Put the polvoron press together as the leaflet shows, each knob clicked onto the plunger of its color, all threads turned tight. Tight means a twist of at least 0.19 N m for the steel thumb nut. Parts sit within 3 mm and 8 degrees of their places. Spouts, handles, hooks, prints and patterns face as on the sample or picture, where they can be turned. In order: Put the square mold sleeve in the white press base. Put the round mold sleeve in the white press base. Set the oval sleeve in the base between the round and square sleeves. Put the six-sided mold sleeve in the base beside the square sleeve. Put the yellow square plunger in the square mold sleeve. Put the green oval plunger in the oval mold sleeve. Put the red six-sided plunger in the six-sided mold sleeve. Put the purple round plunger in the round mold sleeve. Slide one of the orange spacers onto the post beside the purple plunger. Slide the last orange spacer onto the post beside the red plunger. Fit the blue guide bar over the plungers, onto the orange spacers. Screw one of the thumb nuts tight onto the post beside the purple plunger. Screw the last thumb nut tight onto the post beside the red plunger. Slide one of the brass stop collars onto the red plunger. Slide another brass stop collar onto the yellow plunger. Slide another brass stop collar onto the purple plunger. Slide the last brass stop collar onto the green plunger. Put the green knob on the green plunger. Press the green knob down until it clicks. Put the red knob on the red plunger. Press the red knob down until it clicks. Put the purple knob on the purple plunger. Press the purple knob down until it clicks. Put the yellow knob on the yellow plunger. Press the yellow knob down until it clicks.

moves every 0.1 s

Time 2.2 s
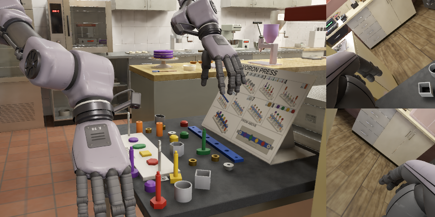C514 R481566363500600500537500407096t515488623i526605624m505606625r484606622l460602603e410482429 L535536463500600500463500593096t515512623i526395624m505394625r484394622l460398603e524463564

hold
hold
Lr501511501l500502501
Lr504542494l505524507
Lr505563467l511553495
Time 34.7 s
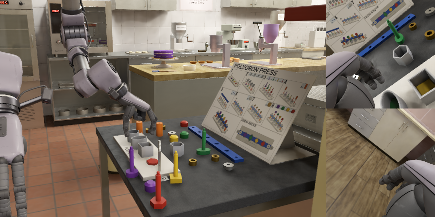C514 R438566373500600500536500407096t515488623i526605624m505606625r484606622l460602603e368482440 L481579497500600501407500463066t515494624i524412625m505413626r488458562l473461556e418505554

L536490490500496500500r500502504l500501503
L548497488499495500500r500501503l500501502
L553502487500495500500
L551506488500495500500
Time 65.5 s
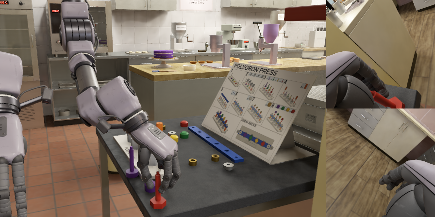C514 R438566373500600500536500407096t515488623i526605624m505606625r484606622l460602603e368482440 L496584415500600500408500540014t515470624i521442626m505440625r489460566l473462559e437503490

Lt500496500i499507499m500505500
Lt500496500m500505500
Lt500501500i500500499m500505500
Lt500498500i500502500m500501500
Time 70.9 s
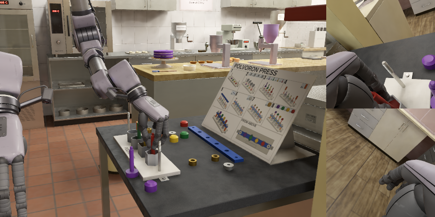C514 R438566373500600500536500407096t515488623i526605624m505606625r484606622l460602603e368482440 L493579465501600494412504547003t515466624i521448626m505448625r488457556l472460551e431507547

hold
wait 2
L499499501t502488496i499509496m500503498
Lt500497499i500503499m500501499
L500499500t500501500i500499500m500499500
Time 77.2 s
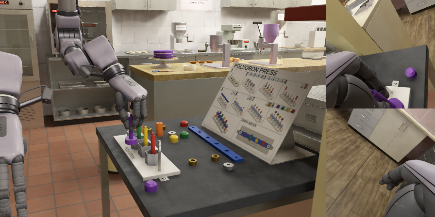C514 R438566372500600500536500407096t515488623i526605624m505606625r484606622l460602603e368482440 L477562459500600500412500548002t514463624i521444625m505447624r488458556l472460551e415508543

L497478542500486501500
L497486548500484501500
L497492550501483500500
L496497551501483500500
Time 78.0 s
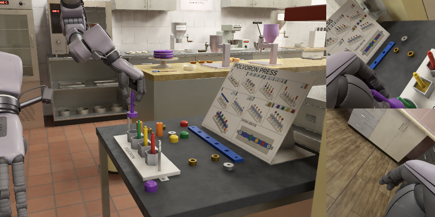C514 R438566373500600500536500407096t515488623i526605624m505606625r484606622l460602603e368482440 L475555501500600499400500500002t514463624i521444625m505447625r488457556l472460551e412494573

L497530534501489500500
L498533521500493500500
L499529509500496500500
L500518502
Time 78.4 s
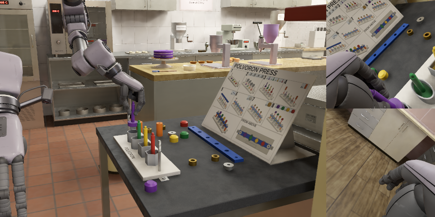C514 R438566373500600500536500407096t515488623i526605624m505606625r484606622l460602603e368482440 L474567511500600500401500489002t514463624i521444625m505447625r488457556l472460551e413491576

hold
hold
L500499500
L500500500
L500501502499500498500
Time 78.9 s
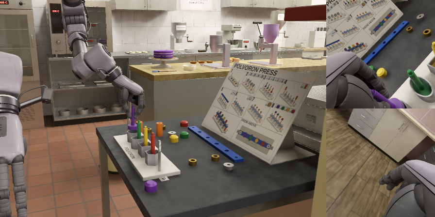C514 R438566373500600500536500407096t515488623i526605624m505606625r484606622l460602603e368482440 L474570512500600500401500488002t514463624i521444625m505447625r488457556l472460551e413492576

L500503502499500496500
L499505502
L499505500
L500505500
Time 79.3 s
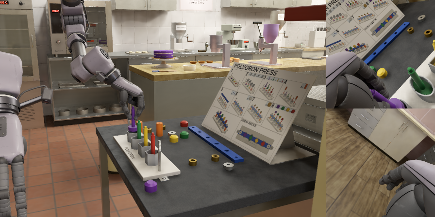C514 R438566373500600500536500407096t515488623i526605624m505606625r484606622l460602603e368482440 L474571512503600499401503488002t514463624i521444625m505447625r488457556l472460551e412492576

L500505500
L500505500
L501505500
L500505500t504482493i499513495m500505497
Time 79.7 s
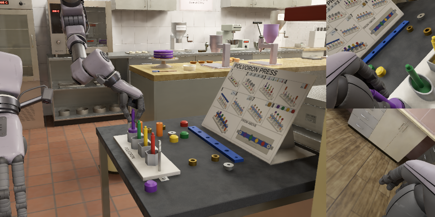C514 R438566373500600500536500407096t515488623i526605624m505606625r484606622l460602603e368482440 L474573512503600499401503488002t514463624i521444625m505447625r488457556l472460551e412492575

L500505500
L500505500
L500505500
L500505500
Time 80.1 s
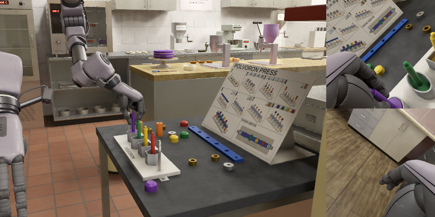C514 R438566373500600500536500407096t515488623i526605624m505606625r484606622l460602603e368482440 L474576512503600499401503488002t515462624i521443625m505447624r488457556l472460551e412493574

L500505500
L500505500
L500506500
L500506500
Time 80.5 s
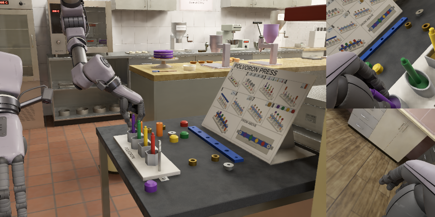C514 R438566373500600500536500407096t515488623i526605624m505606625r484606622l460602603e368482440 L474578512503600499401503488002t515462624i521443625m505447624r488457556l472460551e412494573

L500504500
L500503500
L500500500
hold
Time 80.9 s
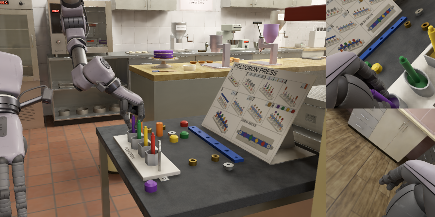C514 R438566373500600500536500407096t515488623i526605624m505606625r484606622l460602603e368482440 L474579512503600499401503488002t515463624i521444625m505447624r488457556l472460551e412494573

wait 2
Lt503482493m500504498
hold
Lt502488496i499509497m500503499
L500499500t500497499i500502499m500501499
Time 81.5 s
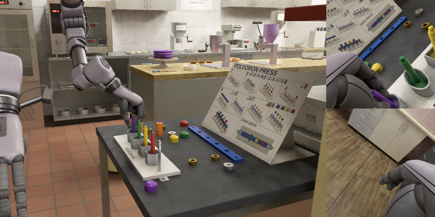C514 R438566373500600500536500407096t515488623i526605624m505606625r484606622l460602603e368482440 L474579512503600499401503488002t515463624i521443626m505447624r488457556l472460551e412494573

Lt500501500i500499500m500500499
Lm500499500
Lt500501500i500499500m500499500
Lm500499500
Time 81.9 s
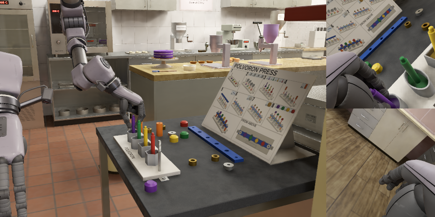C514 R438566373500600500536500407096t515488623i526605624m505606625r484606622l460602603e368482440 L474578512503600499401503488006t515465624i521441626m505445624r488457556l472460551e412494573

Lt500503500i500497500m500496500
Lt500507500i501492499m500490500r500501504l500501503
L500499500t500510500i501490500m500487501r500503506l501502505
Lt500511500i501489500m500487501r500502508l501502506
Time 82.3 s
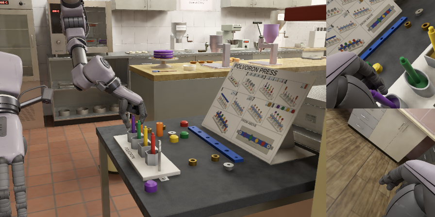C514 R438566373500600500536500407096t515488623i526605624m505606625r484606622l460602603e368482440 L474578512503600499401503488017t515469624i522436625m505439624r488458558l472461553e412494573

L500499500t500511500i501490500m500489501l500501505
L500497500t500508500i501493500m500492500r500500504
L500492500l500500502
L500482500
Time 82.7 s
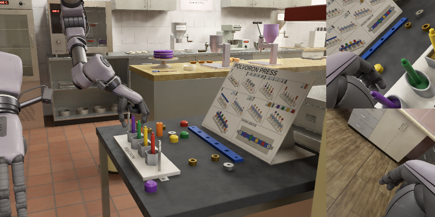C514 R438566373500600500536500407096t515488623i526605624m505606625r484606622l460602603e368482440 L474577512503600499401503488042t515482624i523424625m505425625r489460565l473462559e412493574

L500475501
L500473504500499500500
L501477510500496500500
L503487522500491501500
